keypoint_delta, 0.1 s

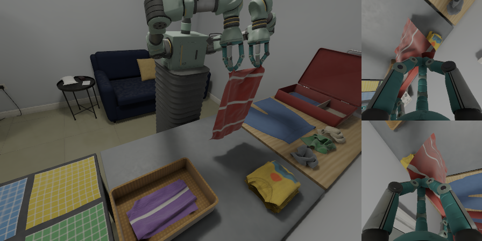R 235 198 649, 19 93 -31, 49 18 85, 0, tips 0 -6 145, 3 3 147, -11 5 146. L 390 199 744, 20 93 -31, 98 -19 6, 0, tips 0 8 146, 5 -1 147, -9 -3 147. Base. Camera 1492, 5 61 79, 100 -8 0

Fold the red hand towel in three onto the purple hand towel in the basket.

R500500499480493466520507534t500527480i466480464m535480467 L500499500542492502458509497t500472480i464519464m537519465
